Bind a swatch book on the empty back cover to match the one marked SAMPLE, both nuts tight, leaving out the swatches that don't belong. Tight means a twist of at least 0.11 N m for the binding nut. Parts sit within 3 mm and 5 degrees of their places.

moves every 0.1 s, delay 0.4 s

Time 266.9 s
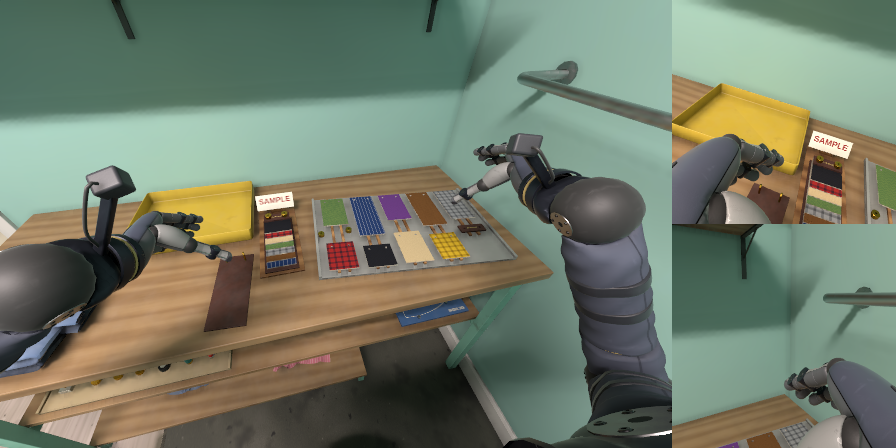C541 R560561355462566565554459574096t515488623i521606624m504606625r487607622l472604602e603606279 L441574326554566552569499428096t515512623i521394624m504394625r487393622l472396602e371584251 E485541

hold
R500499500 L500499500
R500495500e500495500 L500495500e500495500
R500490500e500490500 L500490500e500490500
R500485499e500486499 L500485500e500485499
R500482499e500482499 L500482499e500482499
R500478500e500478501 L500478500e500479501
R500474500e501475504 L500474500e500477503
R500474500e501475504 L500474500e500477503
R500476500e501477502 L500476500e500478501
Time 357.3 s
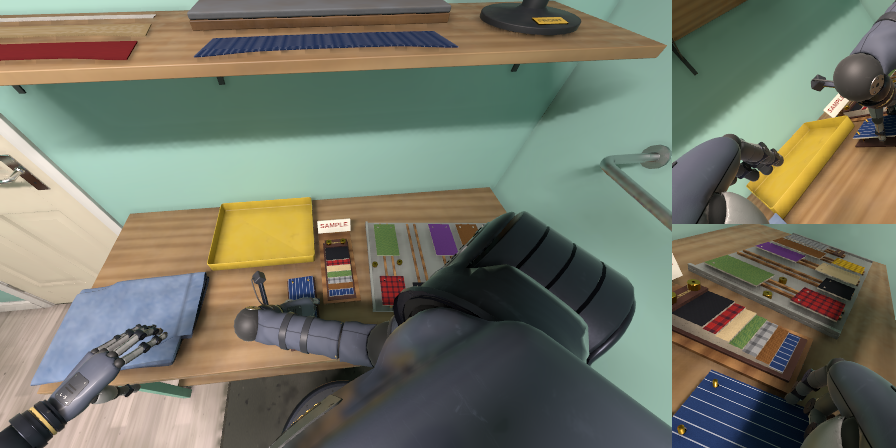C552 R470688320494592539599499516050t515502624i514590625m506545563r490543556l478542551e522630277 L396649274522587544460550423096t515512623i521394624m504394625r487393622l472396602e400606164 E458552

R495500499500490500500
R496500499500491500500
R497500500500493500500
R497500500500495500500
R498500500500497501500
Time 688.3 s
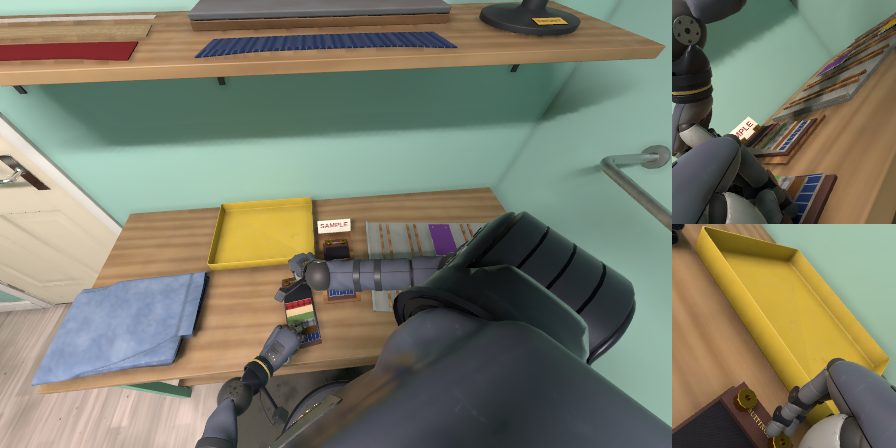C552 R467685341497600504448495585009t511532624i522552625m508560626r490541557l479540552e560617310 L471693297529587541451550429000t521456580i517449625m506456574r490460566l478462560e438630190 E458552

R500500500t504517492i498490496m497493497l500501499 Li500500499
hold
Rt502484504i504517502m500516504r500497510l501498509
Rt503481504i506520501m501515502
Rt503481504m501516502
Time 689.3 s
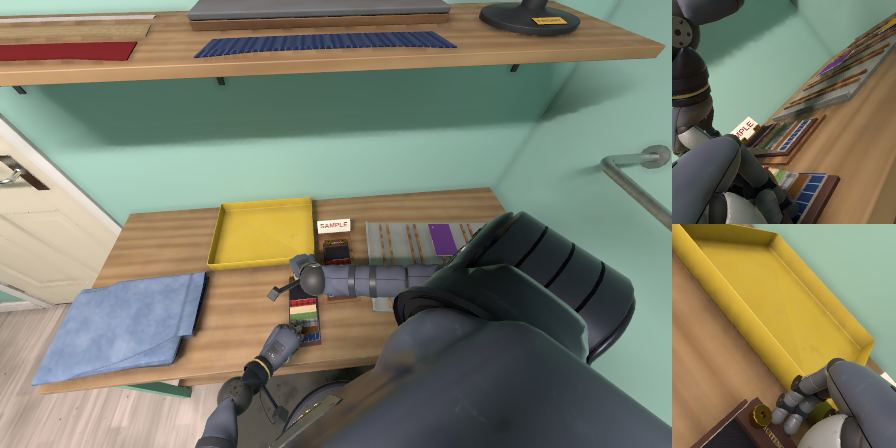C552 R467685340498600504457495590024t515527624i523566625m506565625r490540566l479539560e558620306 L471693297528587541451550429000t521456580i517449625m506456574r490460566l478462560e438630190 E458552

hold
R500499500
R500496500
R500490500
R500490500 Li500501499
Li500501499
hold
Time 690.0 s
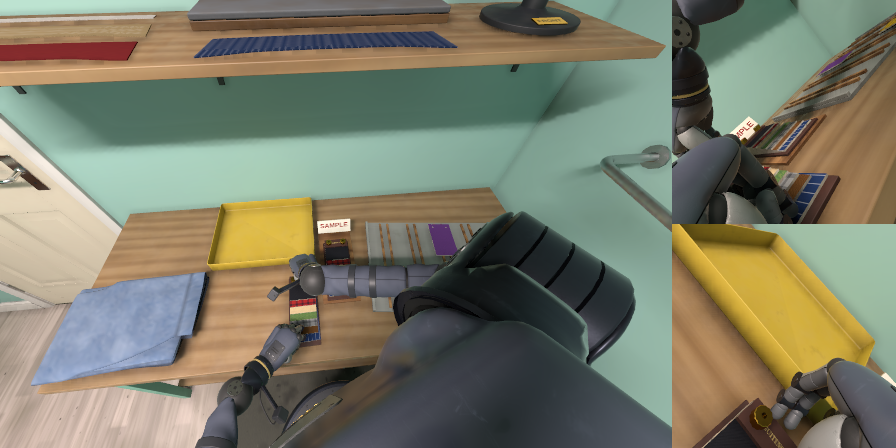C552 R467685340498600504457495590029t515525624i524569625m506569625r490540566l479539560e558620306 L471693297528587541451550429000t521456580i517449625m506456574r490460566l478462560e438630190 E458552

hold
R494499500
R488498500
R485499500
R487500499
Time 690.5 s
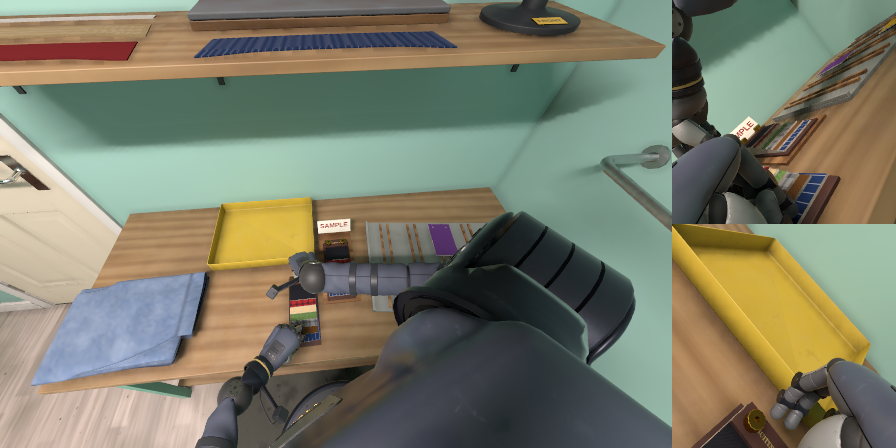C552 R467682340498600504457495590029t515525624i524569625m506569625r490540566l479539560e558619306 L471693297528587541451550429000t521456580i517449625m506456574r490460566l478462560e438630190 E458552

R492499499
R497499500
hold
hold
R500501500499494500500t500501500i500501500
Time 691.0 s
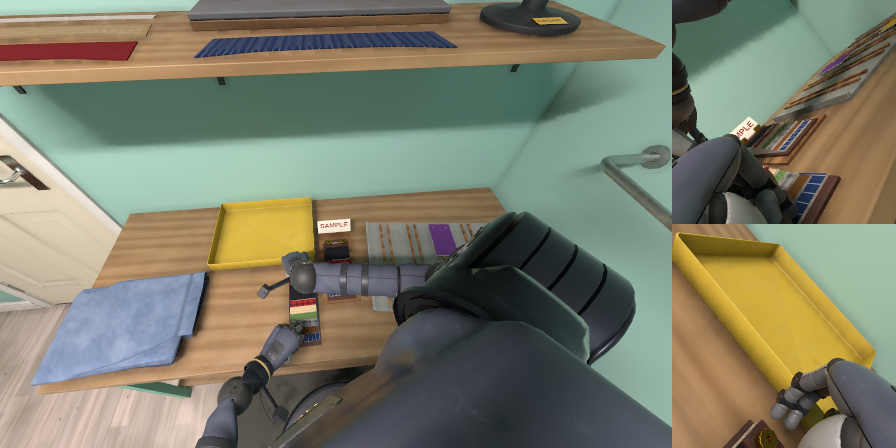C552 R462682340498600504457495590029t515525624i524569625m506569625r490540566l479539560e554621306 L471693297528586541451550429000t521456580i517449625m506456574r490460566l478462560e438630190 E458552

R500501499499487499500t500506499i499499500m500498499l500500499
R501500500500485500500t500501500m500499500l501500500
R501499500500485500500t500505499i499498500m500498500l500500499
R500499501500484500500t500498500i500499500m500500501l500500501e509487518
R499500501500484500500
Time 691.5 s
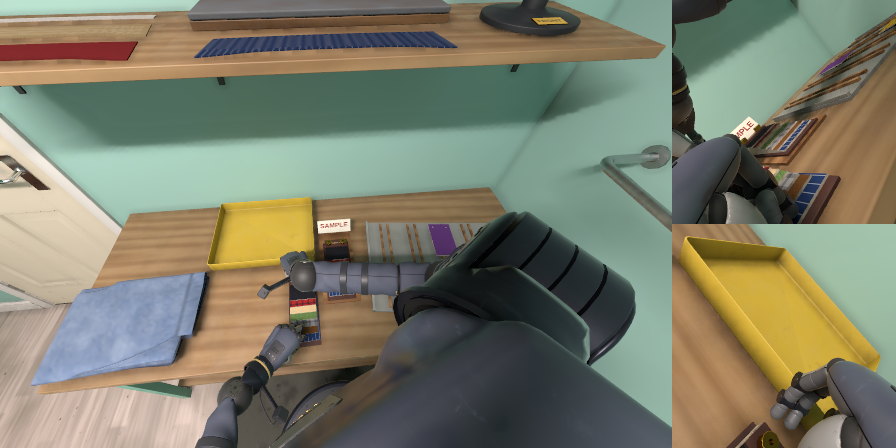C552 R462682340498600503451496587028t515526624i524569625m506568625r490540566l479539560e554621307 L471693297528586541451550429000t521456580i517449625m506456574r490460566l478462560e438630190 E458552

R500501501500485500500
R500500500499485501500 Li500500499
R501500500499484501500
R500500501500485500500
R500506500500491500500l500500499
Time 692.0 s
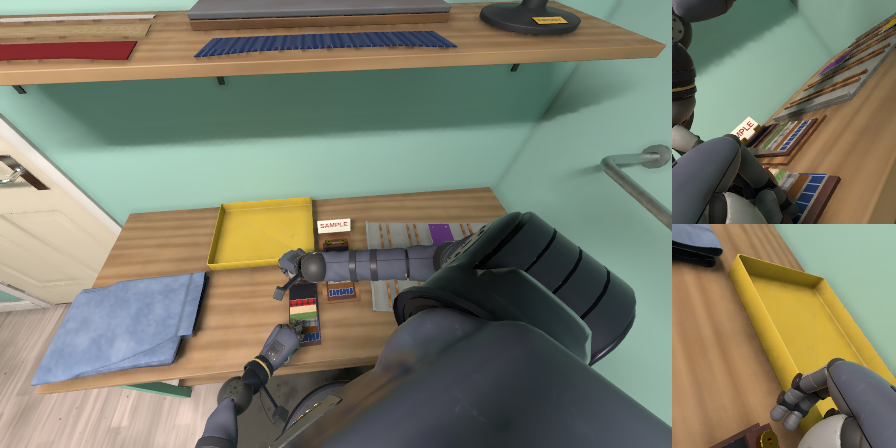C552 R462681340497600503428496570025t515527624i523567625m506567626r490540566l479539560e558615315 L471692297528586541451550429000t521456580i517450625m506456574r490460566l478462560e438630190 E458552

R500510500
R500510499
R500506500
hold
hold
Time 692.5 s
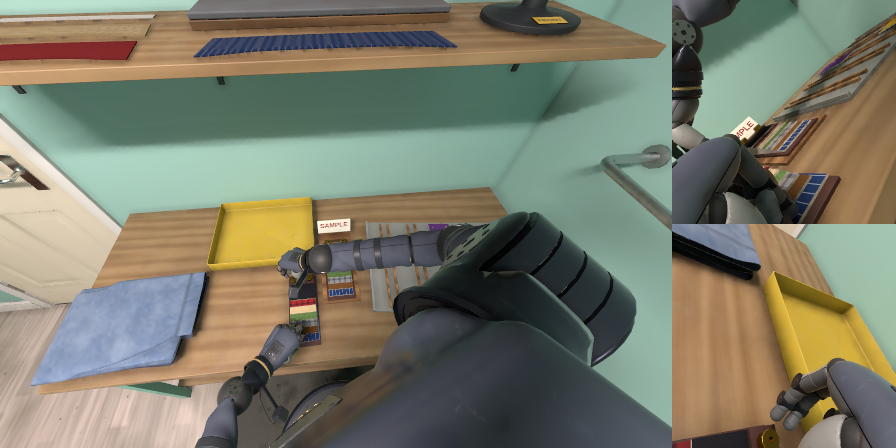C552 R462683340496600502415496552026t515527624i523567625m506567626r490540566l478539560e560609321 L471692297528587541451550429000t521456580i517450625m506456574r490460566l478462560e438630190 E458552

Rt500503500i500497500m500495499
Rt500504500i500496500
Rm500495500
Rt500503500i500496500m500496500 Li500499500
Rt500503500i500496500m500496500
Rt500503500i500496500m500495500
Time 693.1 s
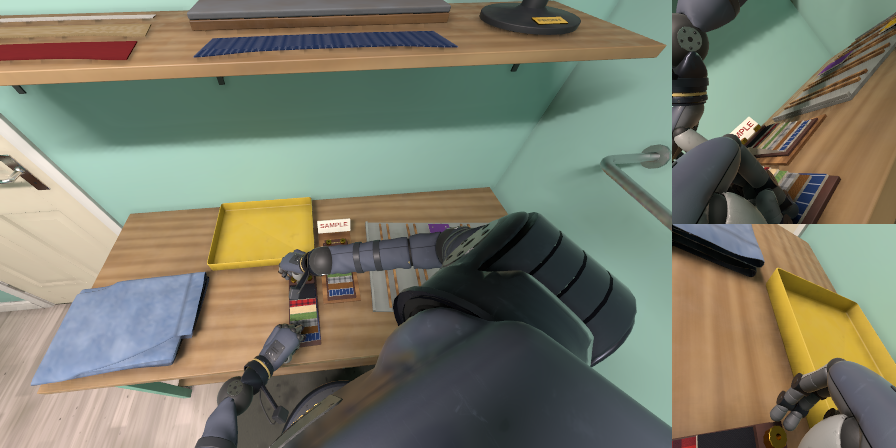C552 R462685340496600502415496552025t515527624i523566625m506566625r490540566l478539559e560610320 L471692297528586541451550429000t521456580i517450625m506456574r490460566l478462560e438630190 E458552

Rt500504500i500495500m500495500
Rt500503499i500498499m500498499
Rt501514496i499493498m500493497r500501498l501500498
Rt502523491i498489496m499488494r500500497
R499501499500501500500t502519493i498490497m499489495r500500497l501500497
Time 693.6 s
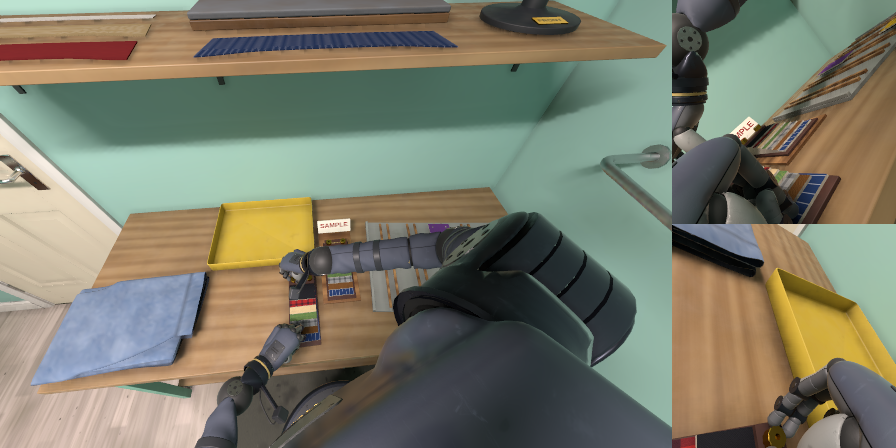C552 R462685340496600502415496552014t515532624i524561625m506559625r490540566l478539559e560610320 L471692297528587541451550429000t521456580i517450625m506456574r490460566l478462560e438630190 E458552

R499501499500508500500r500500497
R499501499500515500500t503520493m500489495r500500497l501500498
R499501499500519500500t503521491i498489495m500488494r500500497l500500498
R499501499500520499500t504524490i497487495m500487494r500500497l500500498e492514482 Li499499500
R499501499499520499500t505526489m500486493l500500498
R499501500499520500500r500501497l500501498
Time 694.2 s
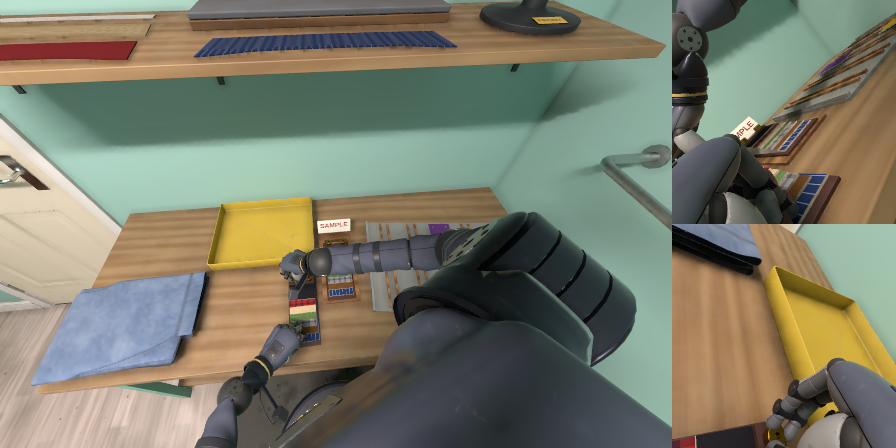C552 R462685340496600502417495556006t514537623i524557625m505557625r490540562l479539556e560611319 L471692297528587541451550429000t521456580i517450625m506456574r490460566l478462560e438630190 E458552

R499501499500520500500i496485494
R498501499500518500500
R498501499500511500500r500501499l500501499
hold
R499501499499501500500t506526489i498484494m498485493r500502499l500501499
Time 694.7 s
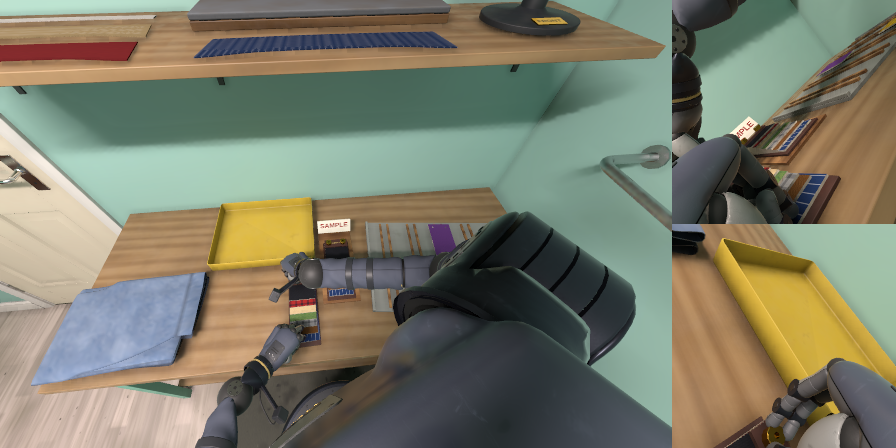C552 R462685340498600503442496581008t514535624i525559626m507557625r490540558l479540553e556619309 L471693297528587541451550429000t521456580i517450625m506456574r490460566l478462560e438630190 E458552

hold
R498500499t506524489 Li499498500
Rt501511495i497487495 Li499498500
hold
Rt501502499i498495497m500505502r500499502l500500501
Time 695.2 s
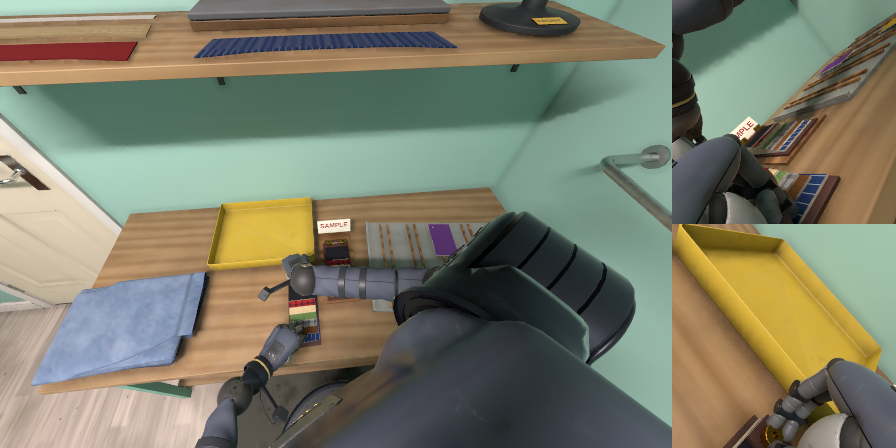C552 R462686340498600504457496590000t512540622i524559626m507552623r490542556l478541551e552622304 L471693297528587541451550429000t521456580i517450625m506456574r490460566l478462560e438630190 E458552

Rt499486504i500506500m501516505r500499504l500499503
Rt499474506i501512501m502525507r500497507l501498507
Rt498473506i501513501m501523507r500498508l500499504
Rt498480504i499509501m500515504
Rt499492501l500499503
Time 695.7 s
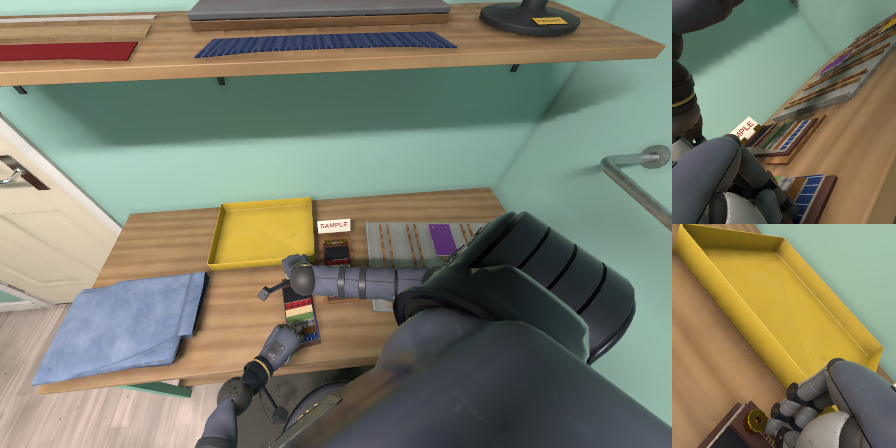C552 R462685340498600503457496590000t516553618i524553625m505543618r490543556l478541551e552622304 L471693297528587541451550429000t521456580i517451625m506456574r490460566l478462560e438630190 E458552

Li499497500
hold
Li499497500
Li499496500
hold
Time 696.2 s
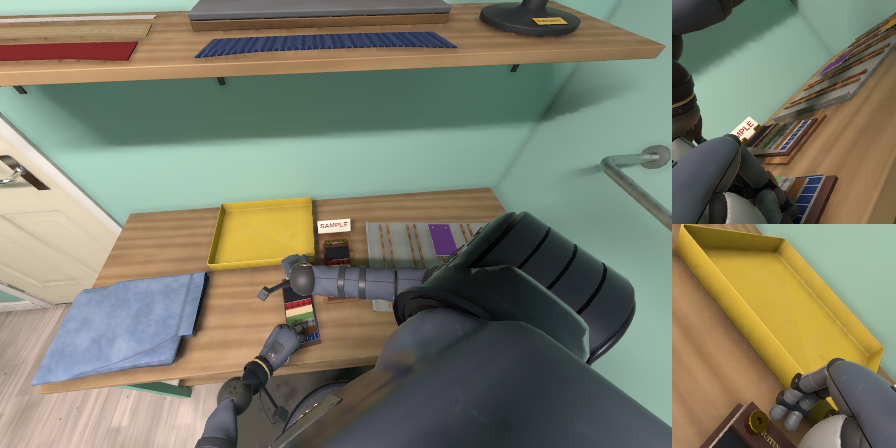C552 R462685340498600503457496590026t515526624i524568626m506567625r490540565l478540557e552622304 L471693297528587541451550429000t521456580i517451625m506456574r490460566l478462560e438630190 E458552

R500498500
R500493500 Li499496501
R500489500
R500492501
Li499495501
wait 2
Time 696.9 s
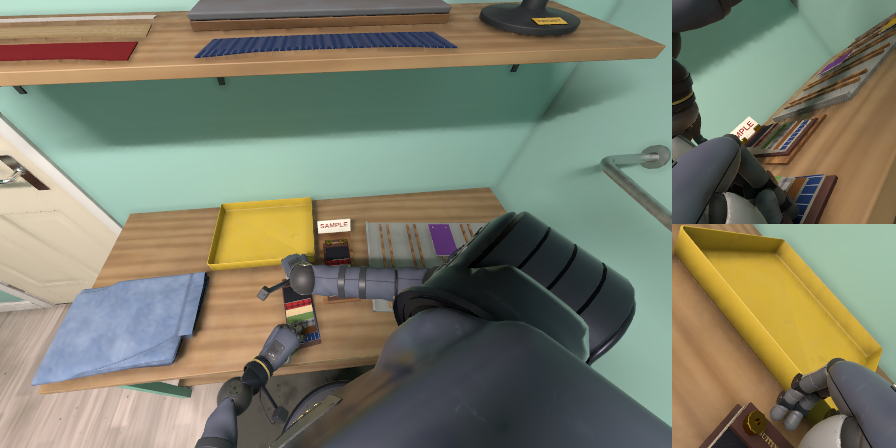C552 R462684340498600503457496590028t515525624i524568626m506568625r490540566l478539560e553622304 L471693297528587541451550429000t521456580i517450625m506456574r490460566l478462560e438630190 E458552

R494500498
R489500496
R486500495
R487500495
R492500497
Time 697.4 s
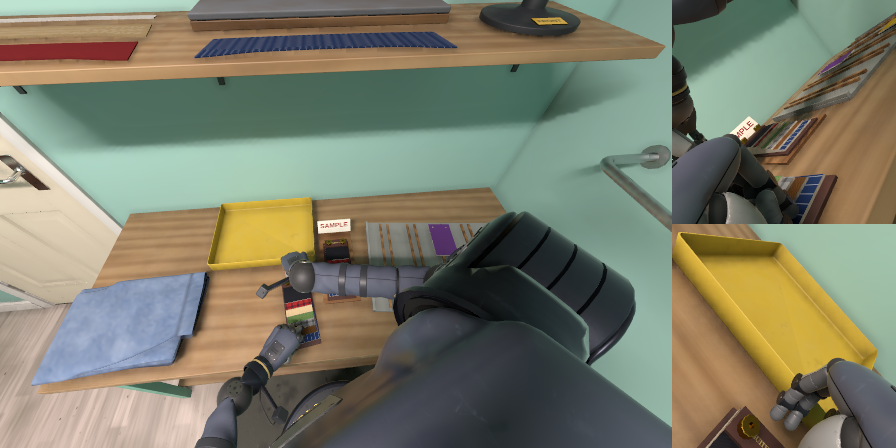C552 R461682340498600503457496590028t515525624i524568626m506568625r490540566l478539560e553622305 L471693297528587541451550429000t521456580i517450625m506456574r490460566l478462560e438630190 E458552

hold
hold
hold
hold
R500500500501494500500t500501500i500499500
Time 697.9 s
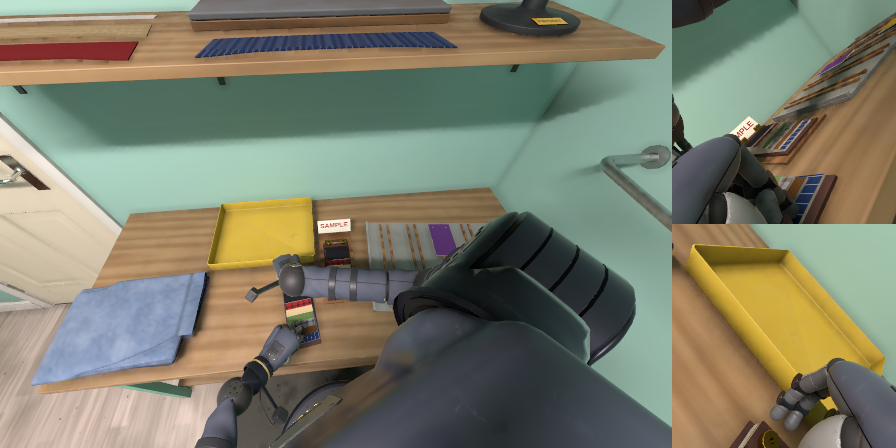C552 R456682338498600503457496590028t515525624i524568626m506568625r490540566l478539560e548624304 L471693297528587541451550429000t521456580i517450625m506456574r490460566l478462560e438630190 E458552

R501499500501487500500
R501499501500485500500
R501500501500485500500e511489518
R500501501500484500500
R500500501499484500500
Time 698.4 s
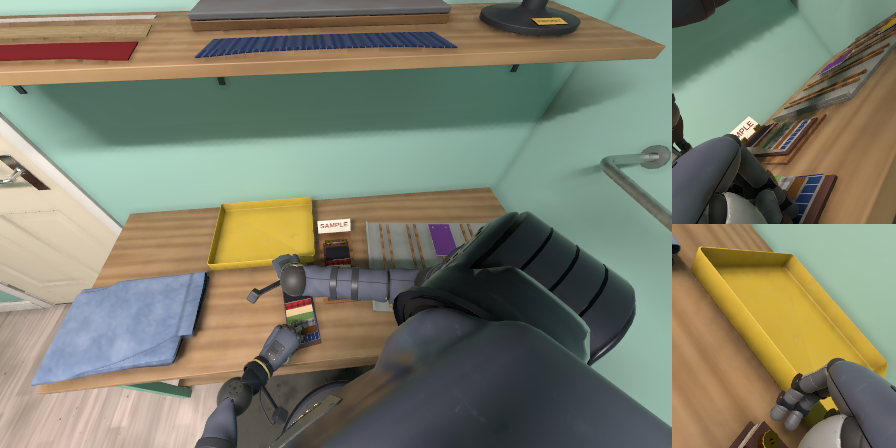C552 R456682338498600504451495587027t515525624i524567626m506568625r490540566l478539560e548623304 L471693297528587541451550429000t521456580i517450625m506456574r490460566l478462560e438630190 E458552

R500500501499485500500
R501500501500485501500
R501500501500484501500
R500501501500485500500
R500505501499491500500
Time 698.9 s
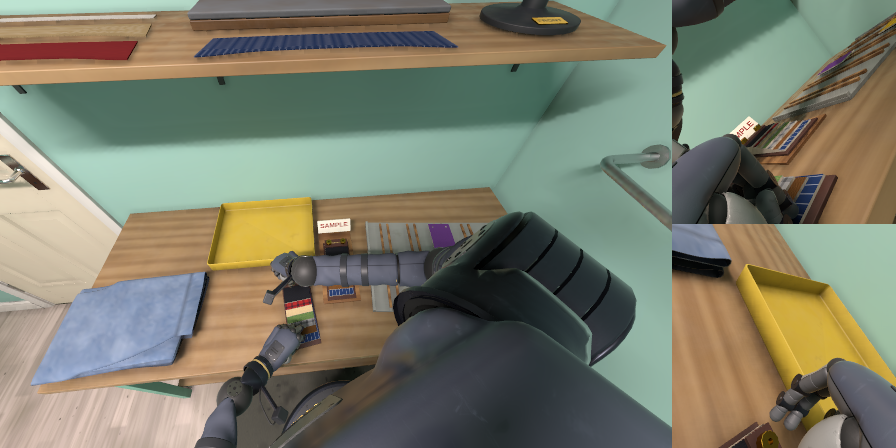C552 R456681338497600503429496570027t515526624i524567626m506568625r490540566l478539560e554617313 L471692297528587541451550429000t521456580i517450625m506456574r490460566l478462560e438630190 E458552

R500510500499497500500
R500509500
R500506500
hold
hold
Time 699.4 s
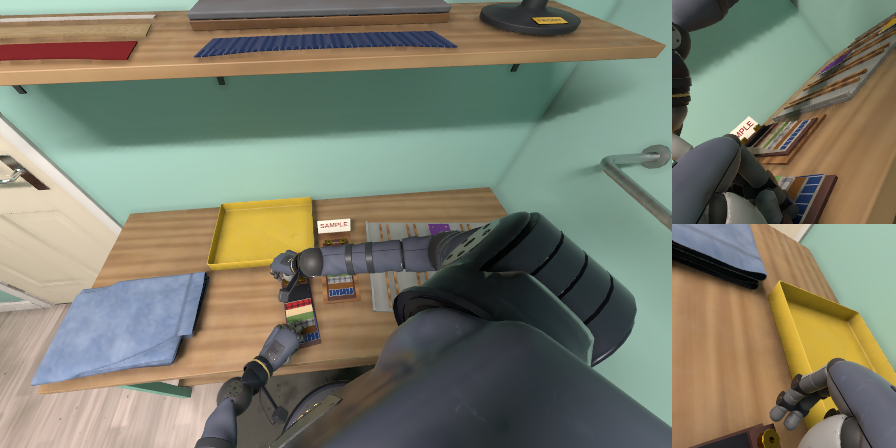C552 R456683338496600502415496552027t515526624i524567626m506568625r490540566l478539560e556612319 L471692297528587541451550429000t521456580i517450625m506456574r490460566l478462560e438630190 E458552

Rt500504500i500495500m500496500
Rt500505500i500494500m500495500
Ri500494500m500495500
Rt500504500i500494500m500495500
Rt500504500i500498500m500495500
Rt500504500m500495500 Li499496501
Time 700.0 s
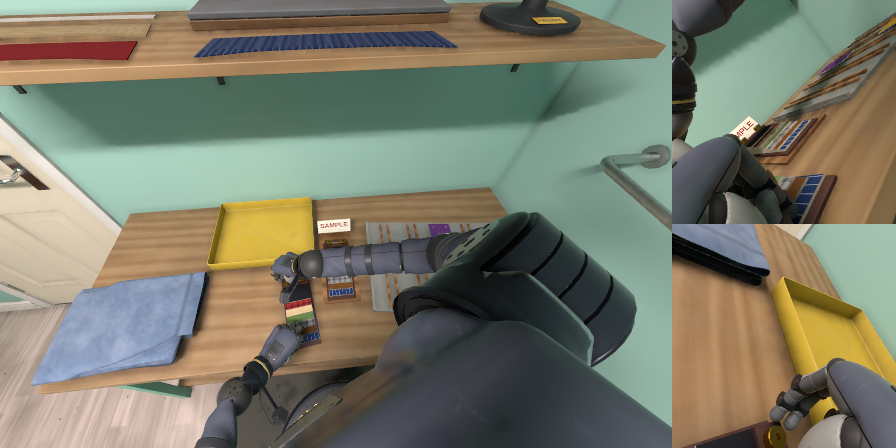C552 R456685338496600502415496552025t515527624i524566626m506567625r490540566l478539560e556613319 L471692297528587541451550429000t521456580i517450625m506456574r490460566l478462560e438630190 E458552

Rt501505498i499494498m500498498
Rt502516494i498489496m500493496r500500498l501501498
R500501500500501500500t502521492i498487495m500491495r500500497 Li499497500
R500500500500508500500t502519493l501500497
R500500500500516500500i498488496r500500497l501500497
R499500500500519500500t503519493r500500497
R499500500500519500500m499491496r500500497l500500498
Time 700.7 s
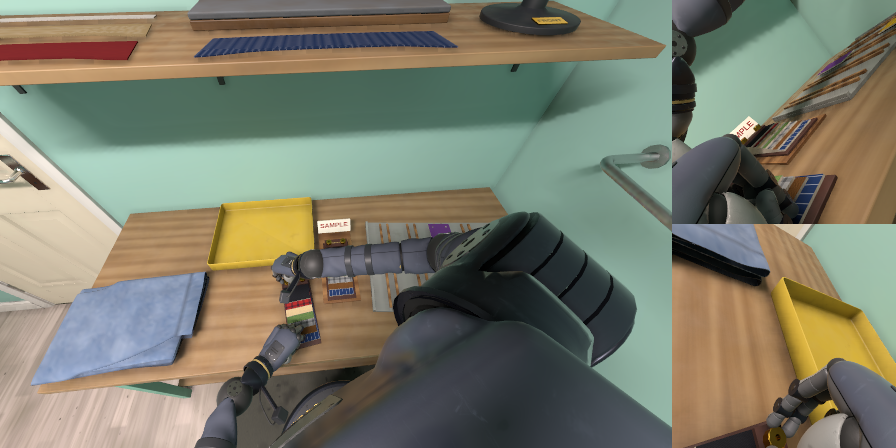C552 R456685338496600502415496552013t515533624i524559626m506560625r490540565l479539559e556613319 L471692297528587541451550429000t521456580i517449625m506456574r490460566l478462560e438630190 E458552

R499500500500519500500t505522492i497487495m499490495r500500497l500500498
R499500500501520500500t506525491i496486495m499488495l500500498e488512482
R499500500501520499500t507527489i496485494m500488494r499501497l500501498
R499500500500518499500l500501498 Li499496501
R499500500500511500500
